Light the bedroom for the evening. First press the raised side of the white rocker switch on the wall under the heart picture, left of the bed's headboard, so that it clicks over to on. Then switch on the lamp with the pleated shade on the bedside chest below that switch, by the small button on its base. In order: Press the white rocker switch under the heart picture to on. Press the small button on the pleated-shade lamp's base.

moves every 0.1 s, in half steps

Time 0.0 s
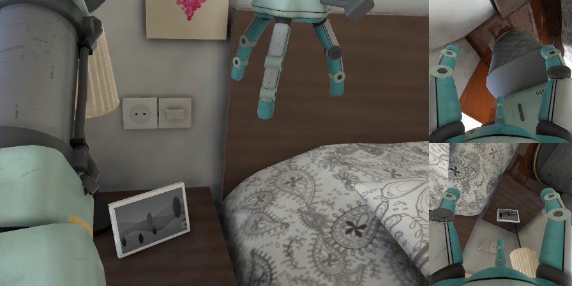C526 R524540374500600500402500482142t500418647i571541647m429541647e464503344 L413550324500600500598500519142t500582647i571459647m429459647e344504320

R499498498 L499498498
Rt500508503i497498502m503498502
Rt500537510i482491507m517490507
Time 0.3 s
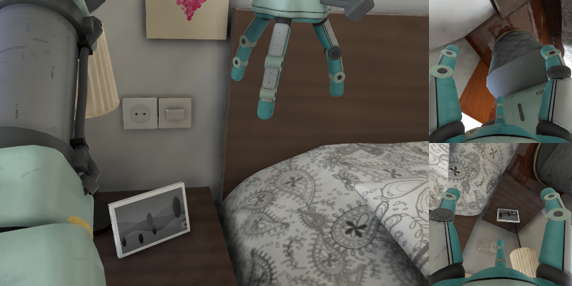C526 R524540374500600500402500482142t500419647i570541647m430541647e464503344 L413550324500600500598500519142t500582647i571459647m429459647e344504320

Rt500569507i462482510m536479510
R499496496t500592489i451476507m547472507
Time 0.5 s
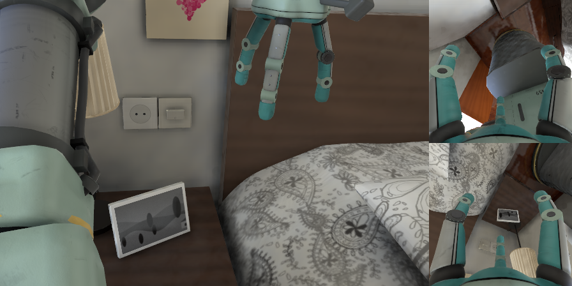C526 R524540374500600500402500482103t500452656i556534653m443533653e464503344 L413550324500600500598500519142t500582647i571459647m429459647e344504320

Rt500579476i457479502m543475502
Rt500547478m527484499
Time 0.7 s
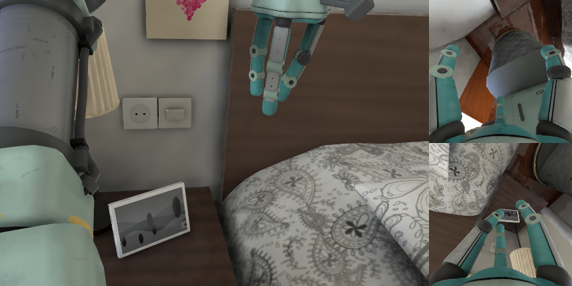C526 R524540374500600500402500482034t500511645i526519657m472516657e464503344 L413550324500600500598500519142t500582647i571459647m429459647e344504320

Rt500518488i494498500m505497500
Rt500505496i497498499m502499499
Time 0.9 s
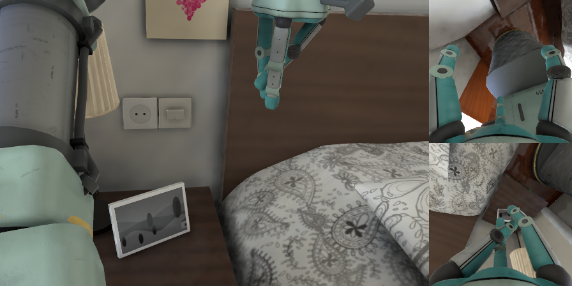C526 R524540374500600500402500482031t500529634i516514656m482510656e464503344 L413550324500600500598500519142t500582647i571459647m429459647e344504320

Rt500493505i493494491m505497492
Rt500480512i494493473m507496473
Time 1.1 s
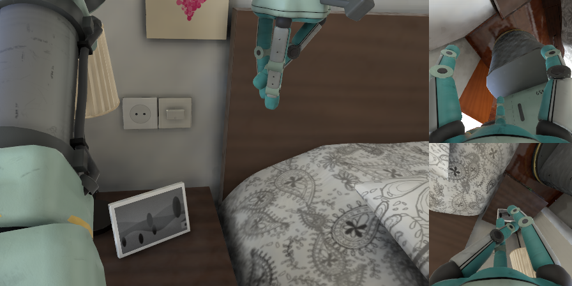C526 R524540374500600500402500482028t500528634i514513654m484509654e464503344 L413550324500600500598500519142t500582647i571459647m429459647e344504320

Rt500473513i500496459m503499459
Rt500480508i507501463m496503462
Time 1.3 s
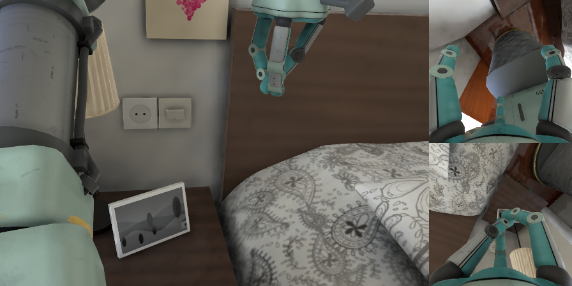C526 R524540374500600500402500482011t500520640i509506640m491505640e464503344 L413550324500600500598500519142t500582647i571459647m429459647e344504320

Rt500481508i504504477m496505478
Rt500491503i503503489m497504489
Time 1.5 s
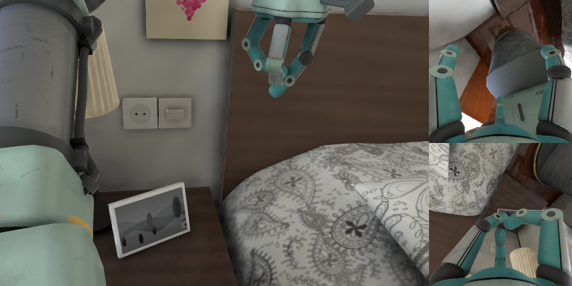C526 R524540374500600500402500482008t500504646i514508612m486508612e464503344 L413550324500600500598500519142t500582647i571459647m429459647e344504320

Rt500496501
Rt500498500i502501497m498501497
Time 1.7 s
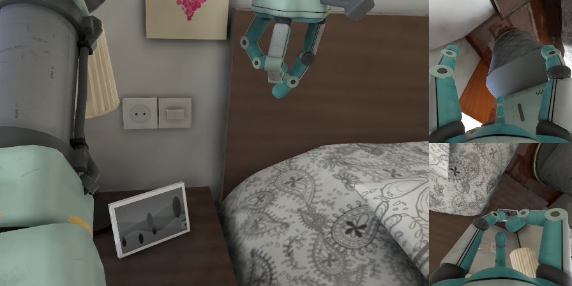C526 R524540374500600500402500482009t500502646i516509610m484509610e464503344 L413550324500600500598500519142t500582647i571459647m429459647e344504320

R497500503502502499500
R494504508504504499500
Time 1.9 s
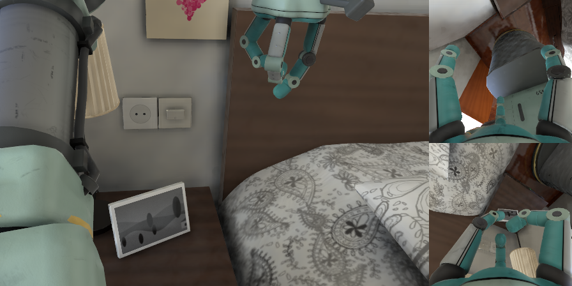C526 R524540374500600500402500482010t500500647i517510608m484510609e464503344 L413550324500600500598500519142t500582647i571459647m429459647e344504320

R487512523510510499500
R479520538518518498500
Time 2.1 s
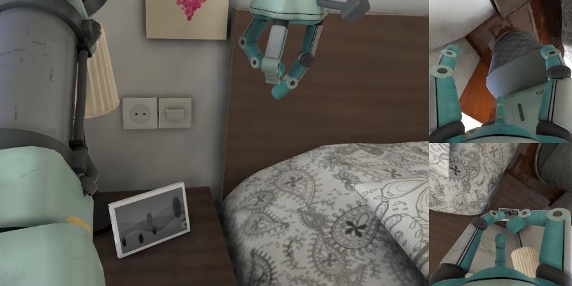C526 R523541375500600501401500483010t500500647i517510608m483510608e463504344 L413550324500600500598500519142t500582647i571459647m429459647e344504320

R468532557526524496500
R461540569531528492500
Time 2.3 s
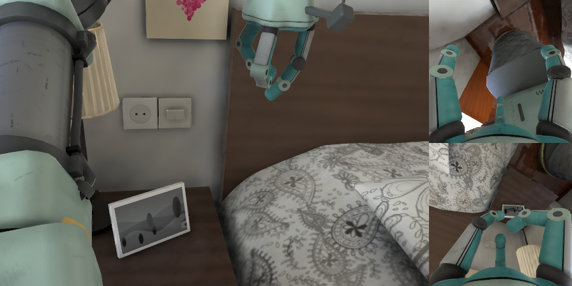C526 R521543380501600508400502491010t500500647i517510608m483510608e461509346 L413550324500600500598500519142t500582647i571459647m429459647e344504320

R454546580535528491500
R452550585538528488500
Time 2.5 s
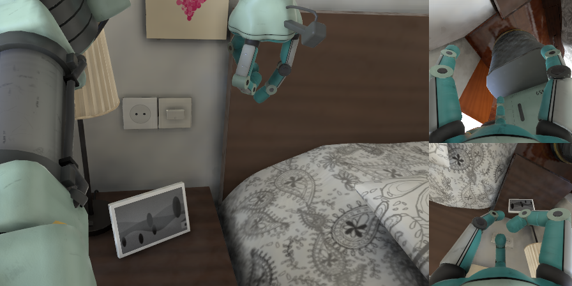C526 R518547387505598517400505500010t500500647i517510608m483510608e457518349 L413550324500600500598500519142t500582647i571459647m429459647e344504320

R451552588542526486500
R449556590543524484500
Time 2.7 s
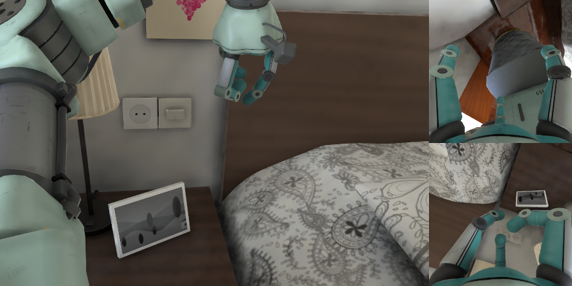C526 R514552395511596527401509508010t500500647i517510608m483510608e453529351 L413550324500600500598500519142t500582647i571459647m429459647e344504320

R447558595543520484500
R442560599544516481500
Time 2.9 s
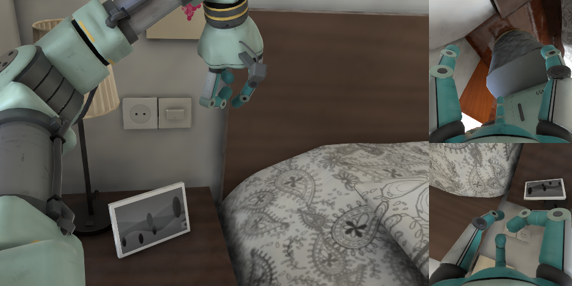C526 R510556403518591538402513517010t500500647i517510608m483510608e450543352 L413550324500600500598500519142t500582647i571459647m429459647e344504320

R437562604545510483500
R433566606545504483500
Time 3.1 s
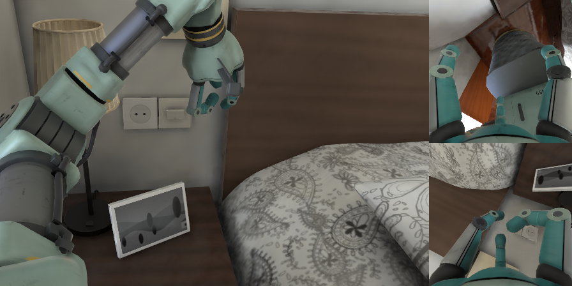C526 R506561412525584548404516522010t500500647i517510608m483510608e450558352 L413550324500600500598500519142t500582647i571459647m429459647e344504320

R434568608544496488500
R434568608543490490500
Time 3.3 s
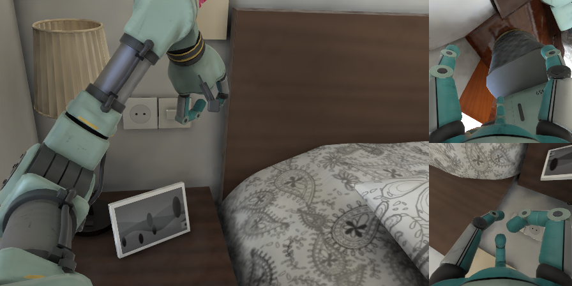C526 R500567421529577557405518525010t500500647i517510608m483510608e452572350 L413550324500600500598500519142t500582647i571459647m429459647e344504320

R435566610542482495500
R435564610539476498500
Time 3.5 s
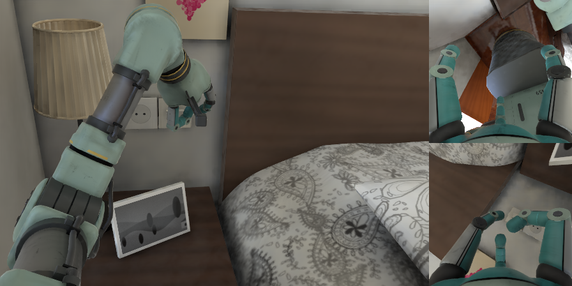C526 R496571428529571564404518524010t500500647i517510608m483510608e455582348 L413550324500600500598500519142t500582647i571459647m429459647e344504320

R437562609537472503500
R438558608534466508500
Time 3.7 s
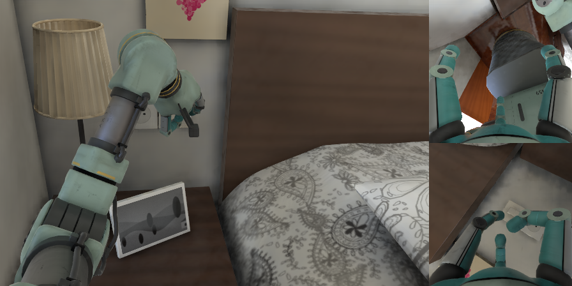C526 R491577438525564573403516519010t500500647i517510608m483510608e457587346 L413550324500600500598500519142t500582647i571459647m429459647e344504320

R447550597531466511500
R459540581527468512500
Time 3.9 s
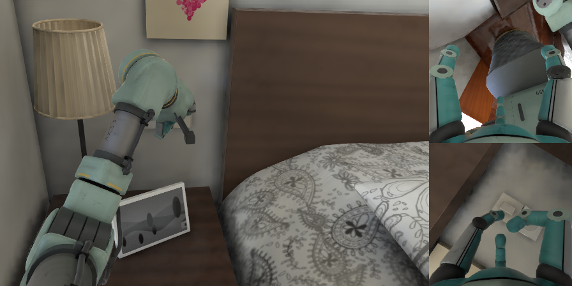C526 R485582447516557580401513511010t500500647i517510608m483510608e459590346 L413550324500600500598500519142t500582647i571459647m429459647e344504320

R472528557520476510500
R483514537513482508500
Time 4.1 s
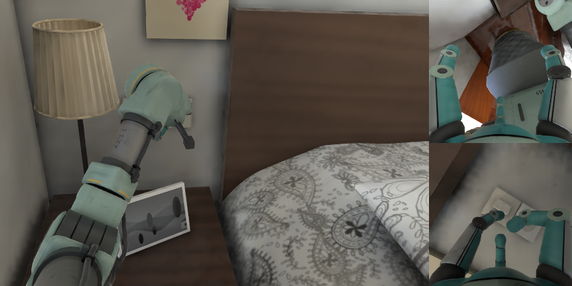C526 R481586455505551586400508501010t500500647i517510608m483510608e460591346 L413550324500600500598500519142t500582647i571459647m429459647e344504320

R492504521
hold
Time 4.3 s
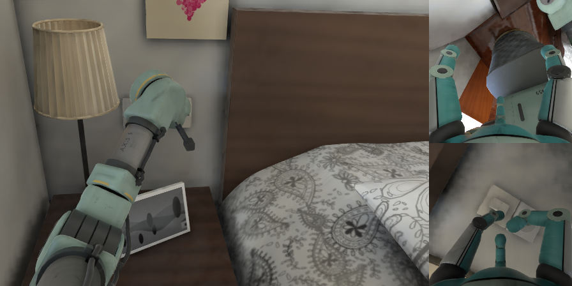C526 R479587458501549587400506498010t500500647i517510608m483510608e461590346 L413550324500600500598500519142t500582647i571459647m429459647e344504320

hold
hold
